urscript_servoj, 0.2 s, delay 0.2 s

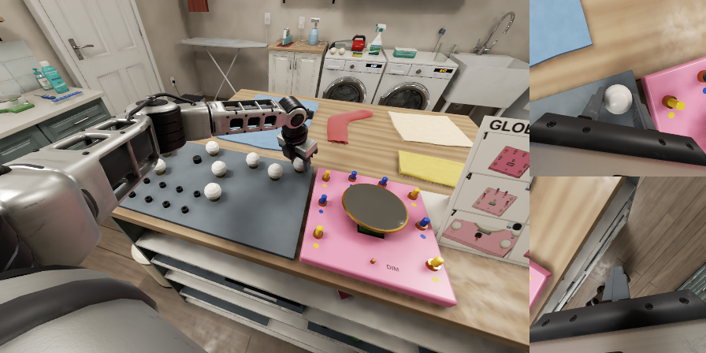R joints 118 109 -115 138 -104 92 -121, 272 -400 1012, 15 -9 -98, -50 -87 0, 0. L joints 78 31 -87 70 75 -65 21, 610 172 942, 32 -12 -94, -34 -94 0, 45. Torso joints 473. Base. Head 28 43. Camera 113 39 1351, 65 34 -68, 47 -88 0
servoj([2.0666, 1.9064, -2.0155, 2.4038, -1.8093, 1.6139, -2.1070]) # right
rq_move(255) # right
servoj([1.3643, 0.5486, -1.5181, 1.2221, 1.3059, -1.1306, 0.3598]) # left
rq_move(152) # left
set_torso([0.473])
set_base([0.000, 0.000, 0.0000])
set_head([0.4888, 0.7489])

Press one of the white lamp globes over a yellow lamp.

servoj([2.0691, 1.9059, -2.0111, 2.4040, -1.8047, 1.6189, -2.1072]) # right
servoj([1.4687, 0.5946, -1.5412, 1.4524, 1.3156, -1.2292, 0.5415]) # left
rq_move(175) # left
set_torso([0.471])
set_base([0.000, 0.000, 0.0002])
